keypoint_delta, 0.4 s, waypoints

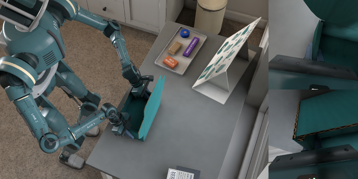R -95 1517 743, 46 87 -19, 39 -1 92, 9. L 0 1517 960, 47 86 -20, -39 0 -92, 9. Base. Camera 2322, -5 83 56, 100 5 0

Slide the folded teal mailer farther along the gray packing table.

R500501500502499503499499495 L500499501503500507496500490 B516517495
